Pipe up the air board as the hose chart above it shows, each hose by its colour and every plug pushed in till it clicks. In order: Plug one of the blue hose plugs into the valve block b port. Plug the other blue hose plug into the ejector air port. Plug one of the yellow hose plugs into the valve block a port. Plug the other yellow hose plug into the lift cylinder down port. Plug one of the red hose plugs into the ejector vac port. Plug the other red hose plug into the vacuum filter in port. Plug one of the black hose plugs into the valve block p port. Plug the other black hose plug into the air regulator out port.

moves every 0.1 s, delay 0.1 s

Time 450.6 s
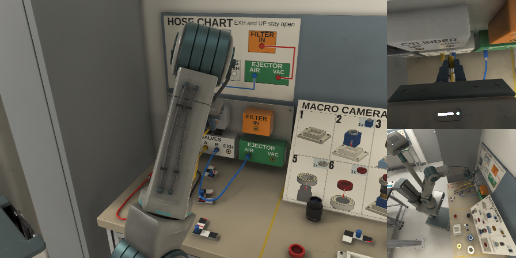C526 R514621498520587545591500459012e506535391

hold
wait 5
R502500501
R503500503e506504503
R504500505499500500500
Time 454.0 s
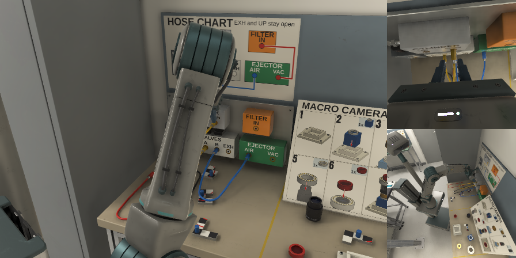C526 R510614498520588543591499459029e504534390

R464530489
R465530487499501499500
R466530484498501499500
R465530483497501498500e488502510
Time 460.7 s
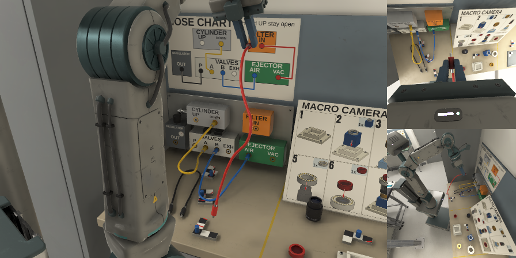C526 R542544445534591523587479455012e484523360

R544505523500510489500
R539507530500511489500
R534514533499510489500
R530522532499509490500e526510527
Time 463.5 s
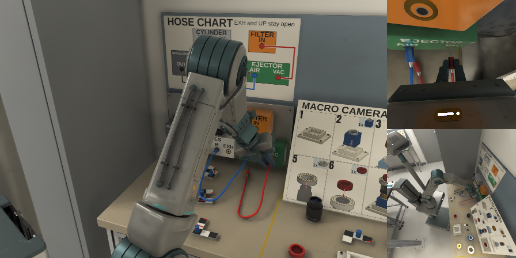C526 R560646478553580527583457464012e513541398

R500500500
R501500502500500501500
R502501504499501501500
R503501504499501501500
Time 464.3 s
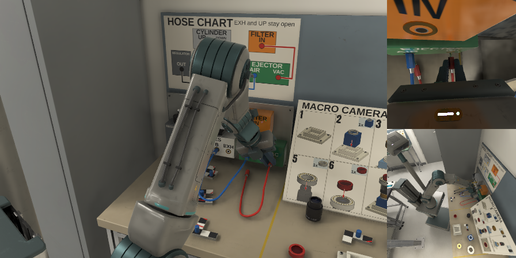C526 R561647481552581525583458463012e515543400

R503500505500500500500
R504500507
R504500508
R505500509
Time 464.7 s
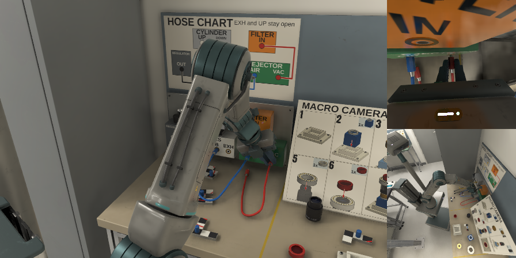C526 R562647482552582524583458463012e515544401

R506500510
R506500510
R504500507
hold
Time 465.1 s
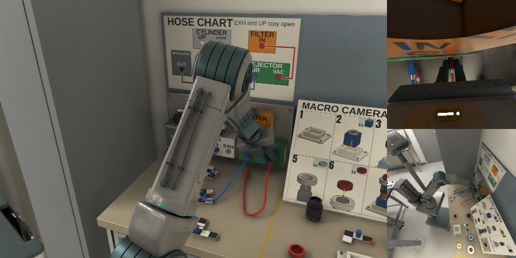C526 R562647483552582523583458463012e516545402

hold
R503500504
R501500501502499499514
hold
hold
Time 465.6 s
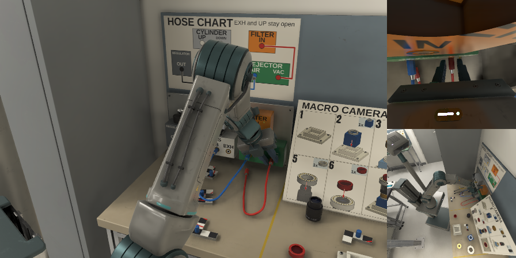C526 R562647484552582525583458463026e516544402

hold
R499498499500500500500
R494491497499500501500e500496494
R488483494499500502500e497491488
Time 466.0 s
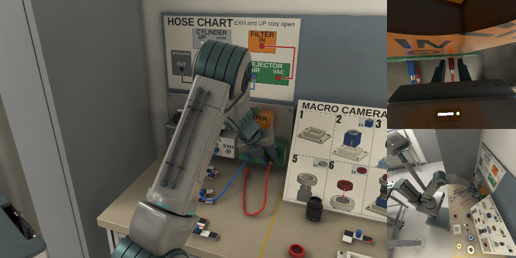C526 R561645483552582524583458464026e516543400

R480478489500499505500e493484479
R473479485502498509494e493481472
R473487483503496514500
R475498482503494517500
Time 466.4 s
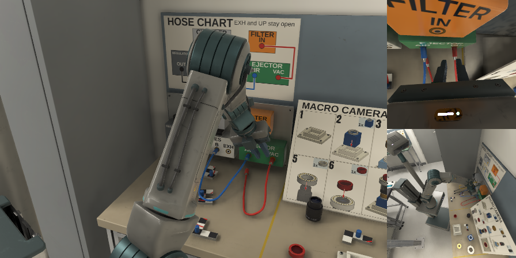C526 R551637477540587527589470466020e514536389

R477505484503493518500
R478508485503493518500
R480514486503494518500
R482521488502494516500
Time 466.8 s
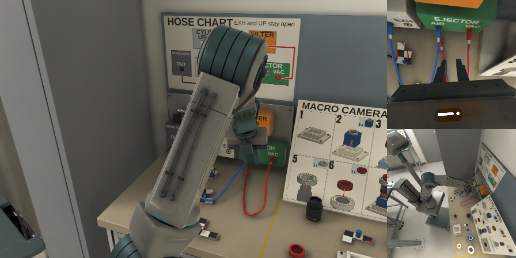C526 R542640470514593533596495474020e521536379

R488529493501496511500
R494533497501498506500
R498532499
R500526499
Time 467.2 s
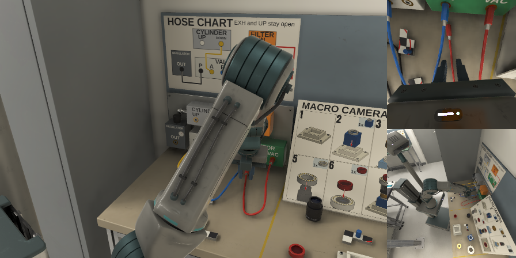C526 R539653468502594535597506478020e529541381

R500518500
R500512500
R500506500
hold
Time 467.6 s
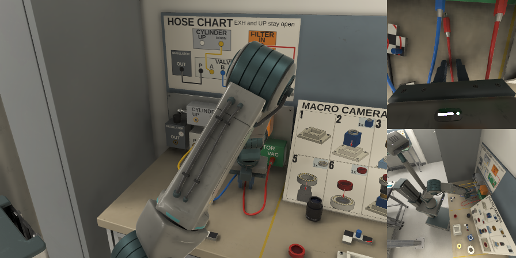C526 R539659468503594535597506478020e530543384

R500502500500500500480
hold
hold
hold
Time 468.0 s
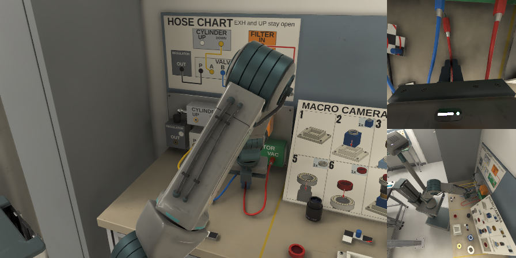C526 R539659468503594535597505478005e530543384

hold
hold
R502501499499504500500
R504501499499509499500
R506501498499513498500
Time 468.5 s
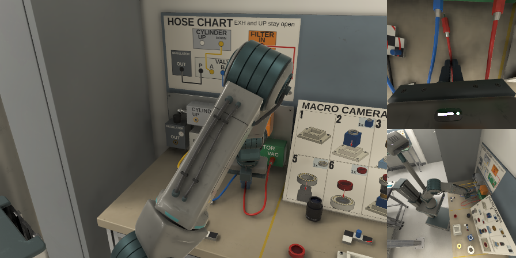C526 R539659468505594534596505472005e528542386

R507500498499514497500
R508500498499513497500
R506500499499510498500
R505500499499508499500
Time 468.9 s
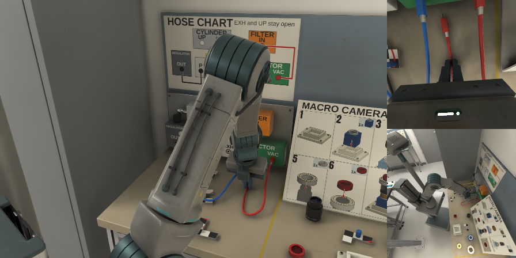C526 R542659467514594531589501455005e520540390

R504500500499506499519
hold
R500500500
hold
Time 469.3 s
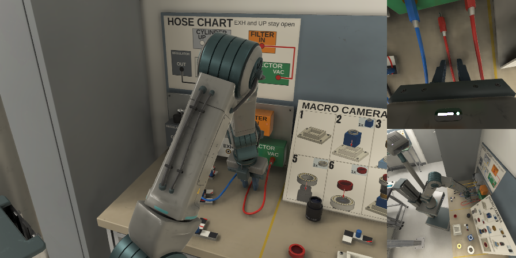C526 R543659467517594529587500450024e518539391

R500499500
R502495504
R505490509501500499500
R509489517503499498500
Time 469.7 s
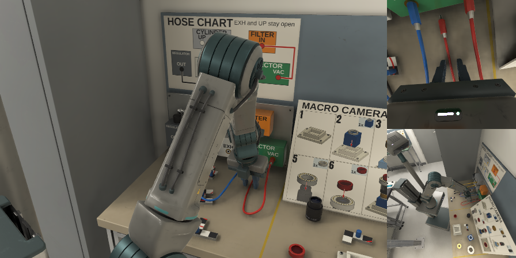C526 R544657469517594530587500450024e518539391

R513491525504497498500e509507504
R514495526504497498500e511510506
R513497523504498497500e508509508
R509498518504498497500e505506507
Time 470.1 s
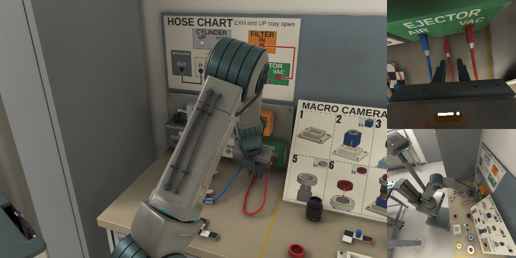C526 R549654480519591536588500453024e522543394

R506499513e503504505
R504500506502499499500
hold
R500499500500500500500
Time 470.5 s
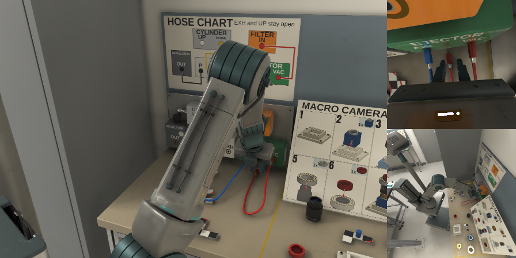C526 R551654483520590539589500455024e522544395

hold
hold
R501503503502498502500
R502506506503497504500
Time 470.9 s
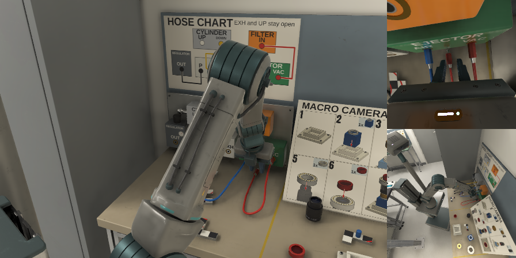C526 R550654484518590540590501456024e524545395

R502508506503497505500
R500508505502497503500
R500507502
R500505501
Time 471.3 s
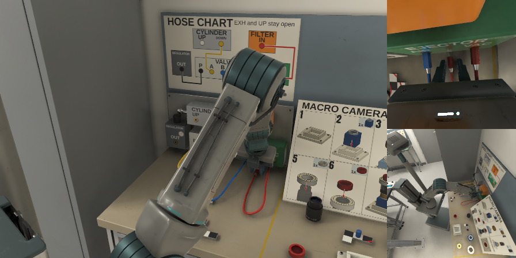C526 R551658486513590543591507459024e530548395

R500503500500500501500
hold
hold
R500500500500500500476
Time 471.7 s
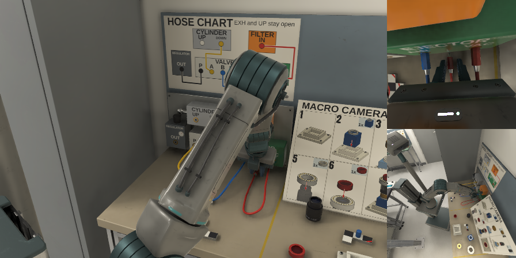C526 R551658486512590543591507459024e530549395

hold
hold
hold
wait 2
R498491497
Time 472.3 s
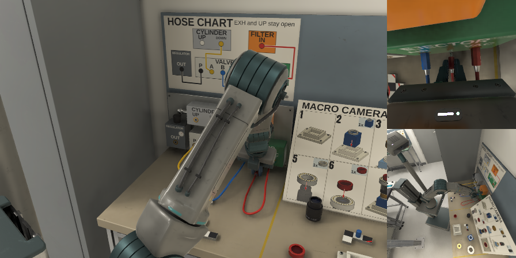C526 R551658486512590543591507459013e531549395

R497482495
R496471492
R495465491
R494460491500499499500
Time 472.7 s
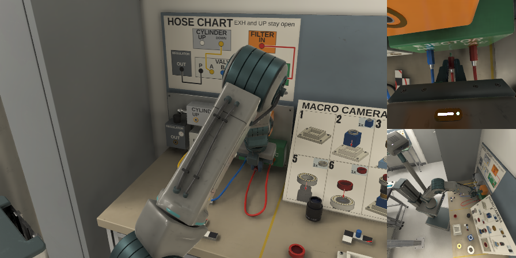C526 R550649483512590543591507459013e528543388

R493458493499499498500
R491459499499499496500
R490462504499498494500
R491467503499499495500
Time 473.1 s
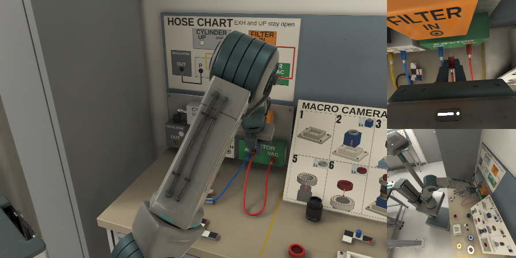C526 R547632481516589543592503460013e519536381

R494473500499500498500
R499482503
R504491508
R504497507
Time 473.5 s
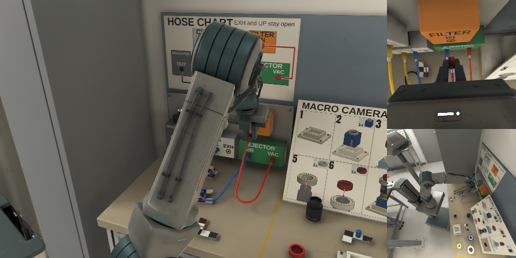C526 R545621483518589542592499461013e517534380

hold
hold
R500500500
hold
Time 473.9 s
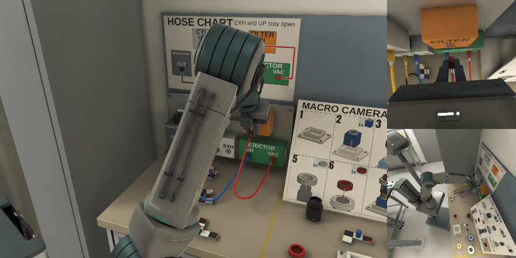C526 R546621484518589542592499461013e517534381

hold
R501500502
R502500504
R503500505500500501500
R504499504
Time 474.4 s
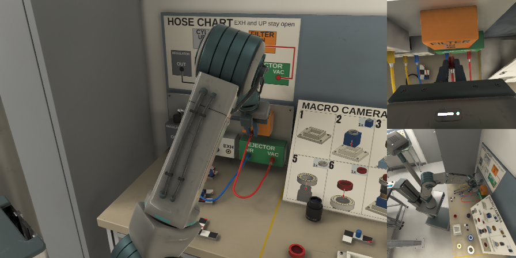C526 R546621485518589542592500461013e518535382

R504499504
R502500505
R502500506
R503500505
